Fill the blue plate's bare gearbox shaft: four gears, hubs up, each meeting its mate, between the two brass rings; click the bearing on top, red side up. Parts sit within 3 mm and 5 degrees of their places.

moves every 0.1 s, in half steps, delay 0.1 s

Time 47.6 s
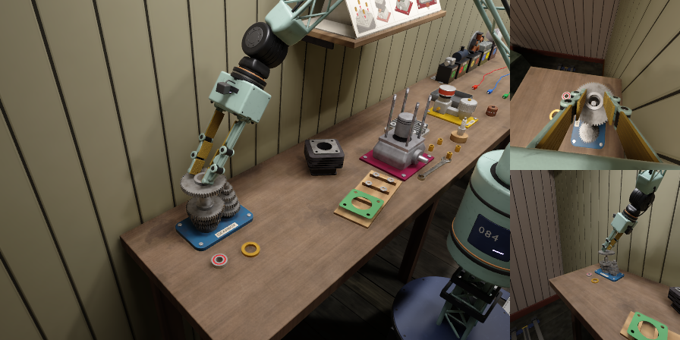C534 R468638454455579459432500574045e597495487

hold
hold
hold
R502514500
R502532500
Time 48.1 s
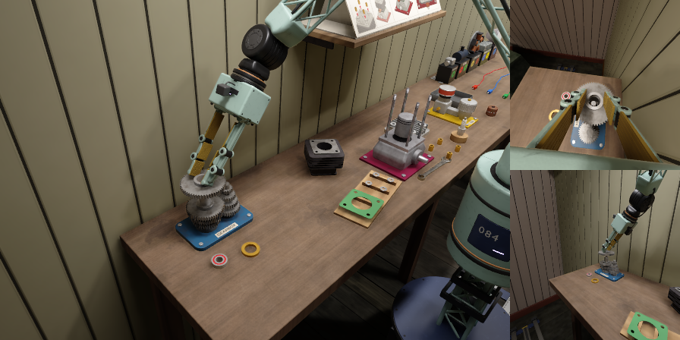C534 R468639454455579459432500574045e596495487

R502538500
R502532501
R502534501500500500500
R502540501
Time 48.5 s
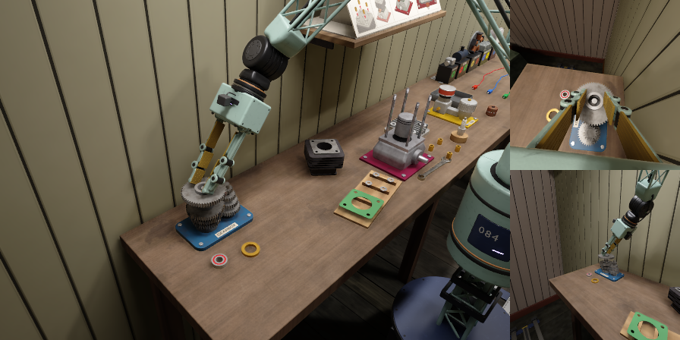C534 R468647454455579458433500574045e592499487

R502530501
R502516501
hold
R502500500
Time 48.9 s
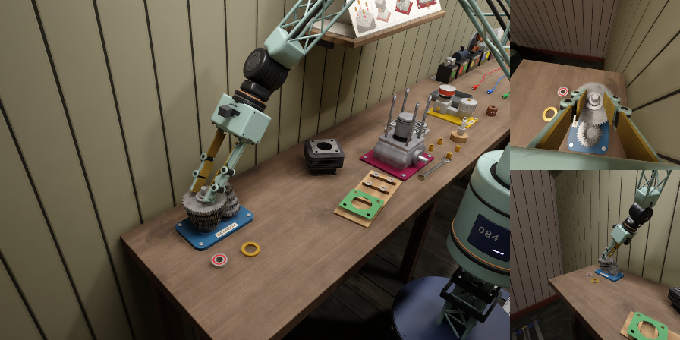C534 R468652454454579458433500574045e589502487

R502498500
hold
R500500500500500500511
hold
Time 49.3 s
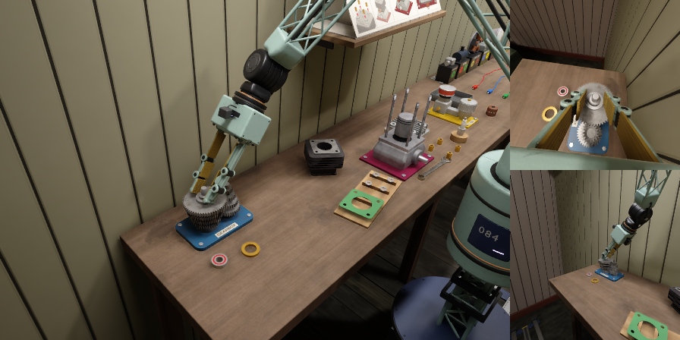C534 R468653454455579459433500574045e589502487

R500498500
R500496500
R500492500
R500478500
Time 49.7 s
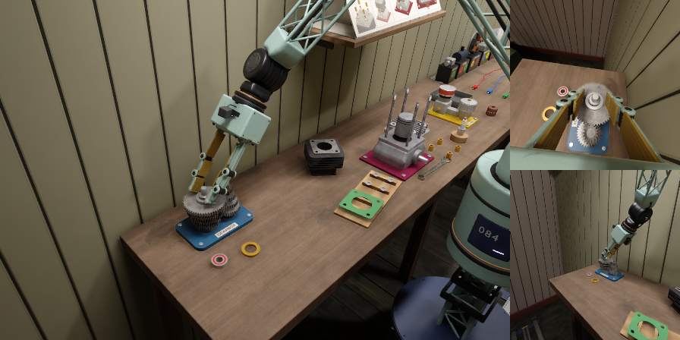C534 R468652454454579459433500574056e590501487

R502460500
R511444495
R521442486
R546464468498500500500
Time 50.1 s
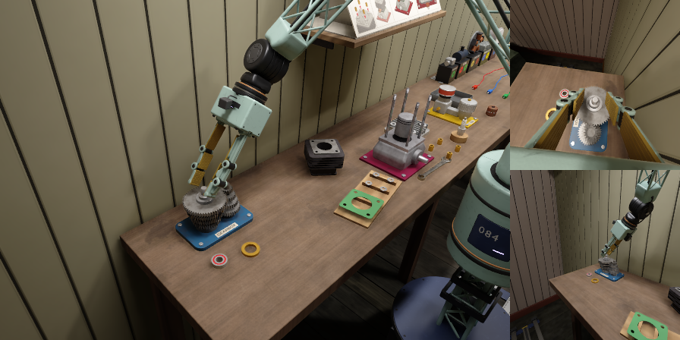C534 R469645454454579459433500574056e594498487

R568494452497500503500
R579528447497500503500
R578546449497500503508
R567566456495498503500
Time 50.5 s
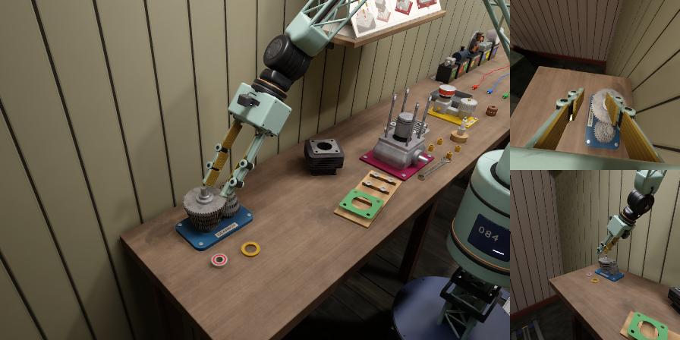C534 R481642445452577458433499574056e602491482

R560576460
R551588466496498501500
R546594468
R533596477
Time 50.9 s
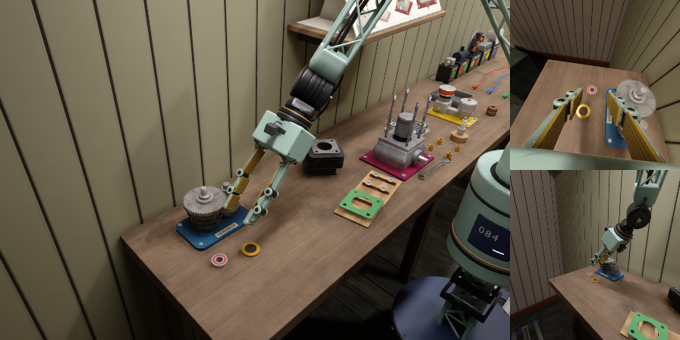C534 R494657437450575456433499574064e599494478

R521588486
R511570495
R503548497
R500526500
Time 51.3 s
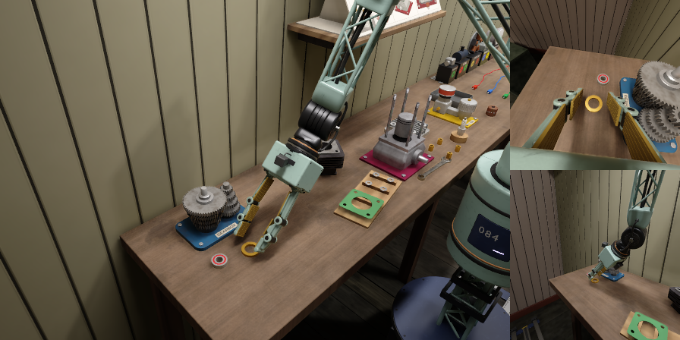C534 R499676433450574455433500574064e586505475

R500514500
R500506500500500500500
hold
hold
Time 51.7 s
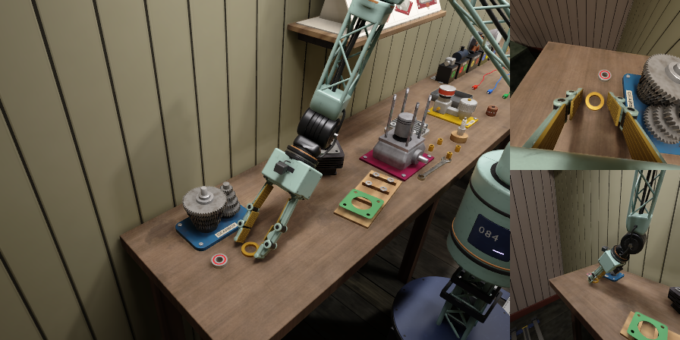C534 R499679433451574455432500574064e585506475

hold
R500498500500500500460
R500500500500500500460
R500500500500500500460
R500500500500500500460
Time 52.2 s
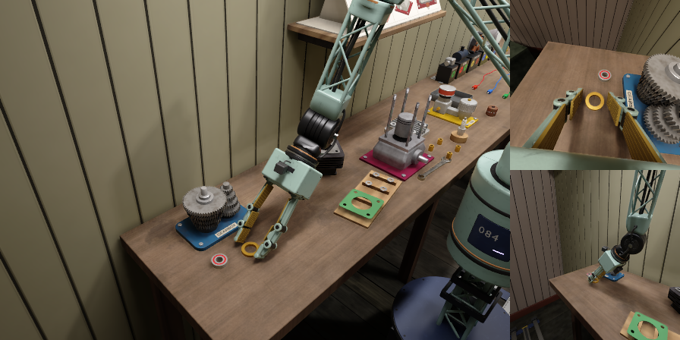C534 R499679433451574455433500574062e585506475

R500500500500500500460
R500500500500500500490
R500494500500500500490
R500478500500500500490
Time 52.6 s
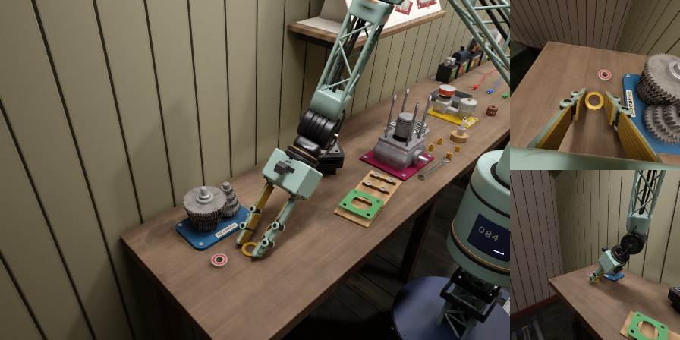C534 R499679433451574455433500574046e585507475

R500456500
R500426500
R498404500
R492394500
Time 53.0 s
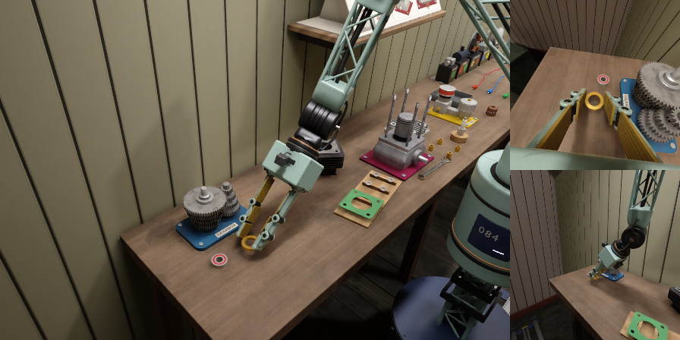C534 R499671433450574455433500574046e591501475

R480398503
R465408515
R448420532
R431442546
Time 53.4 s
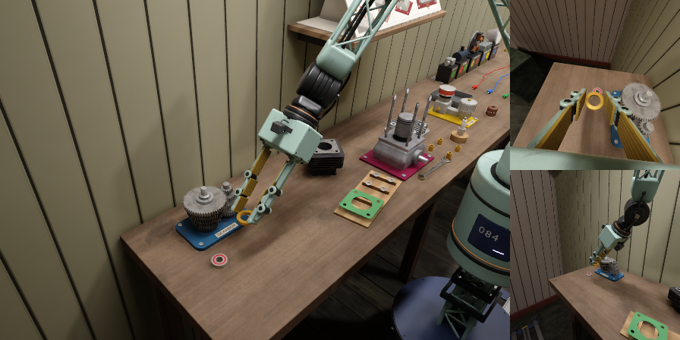C534 R494647435451575456433500574046e606488478

R424460556
R419474564
R423482563
R437492551
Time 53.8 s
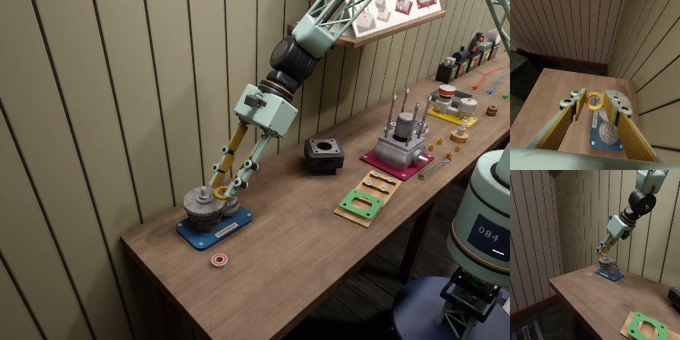C534 R480640446452575455432501573046e602491484

R451502535
R468506520
R484510508
R494510500
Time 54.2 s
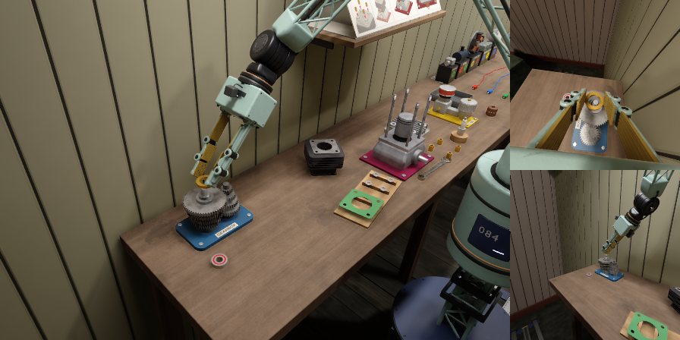C534 R469640455452575454432501573046e596496489

R498506499
hold
R500502500
hold
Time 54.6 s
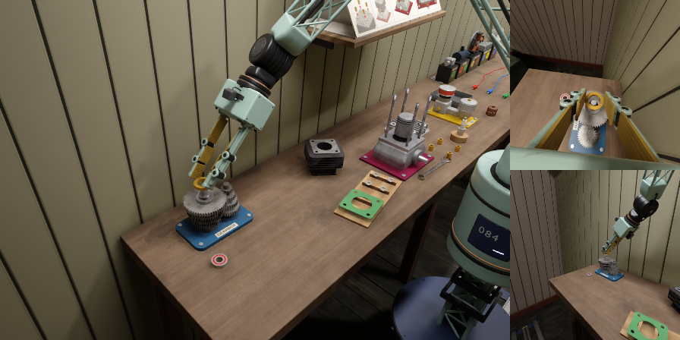C534 R469641454451574455433500574046e595496489

hold
hold
R502516500
R502534500
R500540500
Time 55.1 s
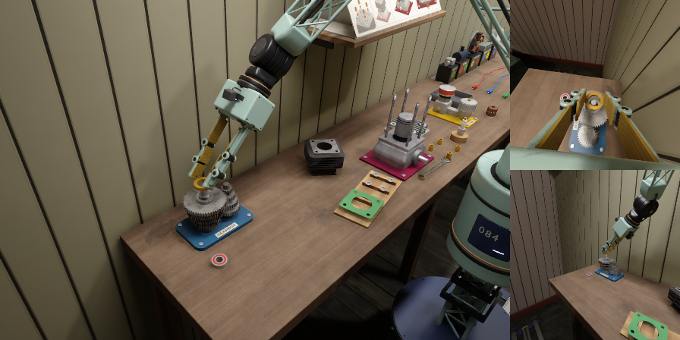C534 R469642454451575455432500574046e595497489

R500534500
R500524500
R500518500
R500510500
